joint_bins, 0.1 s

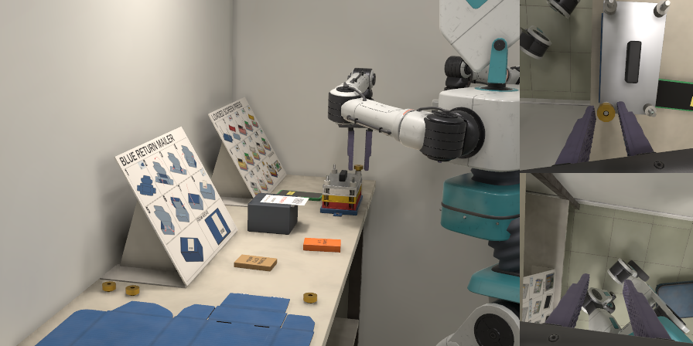R joints 106 49 -79 134 -67 99 -38, 290 -170 148, 0 0 -100, -82 -58 0, 54. L joints 96 -1 -84 60 92 -98 -162, 519 -34 106, 0 0 -100, 69 72 0, 35. Torso joints 266. Base. Camera -861 1591 561, 73 -65 -22, -66 -75 1

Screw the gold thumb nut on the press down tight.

128 128 128 128 127 128 128 108 129 128 126 128 129 129 171 70 129 128 128 128
